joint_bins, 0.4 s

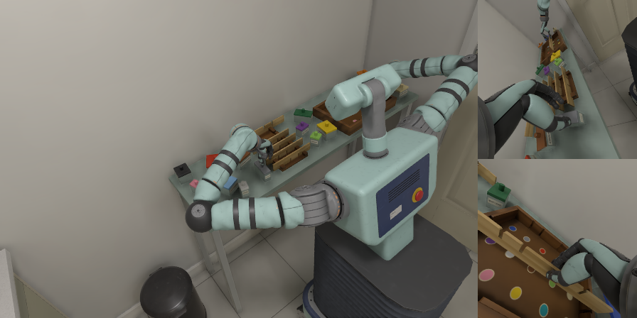R joints 58 118 -64 109 111 -30 25, 494 -483 83, 7 11 -99, 100 -6 7, 1, tips 14 30 104, 19 43 106, 5 44 105. L joints 70 78 -35 130 123 -79 22, 422 148 143, 0 1 -100, -36 93 0, 26, tips 12 -20 105, 20 -59 105, 5 -58 106. Torso joints 152. Base. Camera -304 648 978, 65 -35 -68, -57 -81 -13

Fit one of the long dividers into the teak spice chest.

126 126 126 128 124 133 126 1 127 128 128 128 128 128 128 127 128 128 128 128 128 128 128 128 81 128 128 128 128 128 128 128 128 128 128 128 128 128
